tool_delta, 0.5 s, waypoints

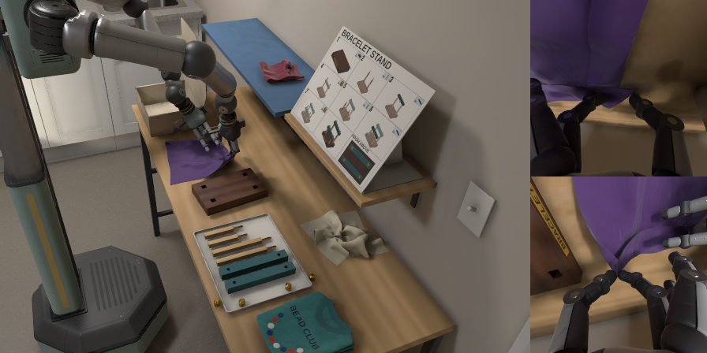R -82 1032 1486, 9 97 24, -40 -19 90, 1, tips 0 -12 145, 23 77 145, 0 7 146, -23 77 145. L -183 1091 1655, 52 85 9, -26 6 97, 30, tips 0 25 145, 23 -103 129, 0 -23 146, -23 -103 129. Base. Camera 1113, 2 61 79, 100 -3 0

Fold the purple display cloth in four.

R500500500500500500499t500507497i500500500m500491496r500500500 L499498501500500500491t500495500i500499499m500504500r500500500 B500500500
